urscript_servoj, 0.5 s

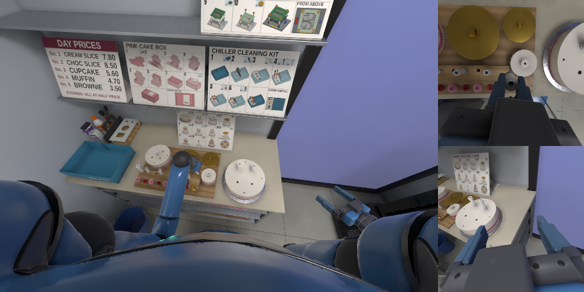R joints 78 -1 107 70 -111 -80, 332 -464 291, 81 42 -41, 46 -89 1, 94. L joints -8 -5 119 2 -95 -6, 462 155 214, 33 -8 -94, -25 -97 -1, 22. Torso joints 845. Base. Camera 102 5 940, 58 4 -82, 7 -100 0
servoj([1.3681, -0.0092, 1.8723, 1.2245, -1.9287, -1.4049]) # right
rq_move(0) # right
servoj([-0.1371, -0.0805, 2.0829, 0.0340, -1.6583, -0.1105]) # left
rq_move(194) # left
set_torso([0.845])
set_base([0.000, 0.000, 0.0000])

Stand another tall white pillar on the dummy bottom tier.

servoj([1.3683, -0.0087, 1.8714, 1.2248, -1.9289, -1.4051]) # right
servoj([-0.4781, 0.0012, 2.0058, -0.0124, -1.6554, 0.0416]) # left
rq_move(255) # left
set_base([0.000, 0.000, -0.0002])
